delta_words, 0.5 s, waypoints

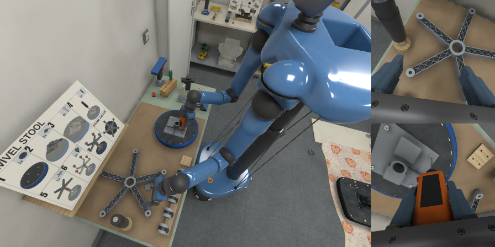R 52 900 633, -18 98 -10, 50 0 -87, 46. L -121 870 195, -64 77 0, 1 0 100, 94. Base. Camera 1129, 6 82 57, 100 -7 0

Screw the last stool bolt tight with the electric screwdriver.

R right 15 up 26 away 46 cw 7 close 10 L right 1 tipaway 0 B500500500
